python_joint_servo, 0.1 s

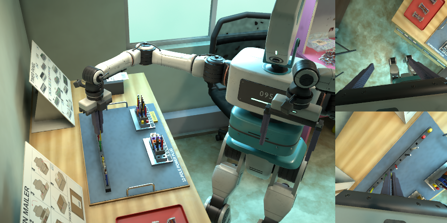R joints 96 86 -90 84 -91 95 -83, 393 -581 111, 1 -1 -100, -99 15 -1, 4. L joints 135 35 -98 106 -50 98 -109, 350 130 314, 0 0 -100, 0 -100 0, 128. Torso joints 312. Base. Camera 1253 233 1035, -71 -40 -58, -51 86 2
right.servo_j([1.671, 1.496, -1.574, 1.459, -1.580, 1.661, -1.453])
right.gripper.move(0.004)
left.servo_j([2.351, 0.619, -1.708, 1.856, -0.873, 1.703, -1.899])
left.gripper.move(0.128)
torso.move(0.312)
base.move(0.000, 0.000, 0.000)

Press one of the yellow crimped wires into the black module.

right.servo_j([1.690, 1.536, -1.536, 1.624, -1.562, 1.729, -1.353])
right.gripper.move(0.000)
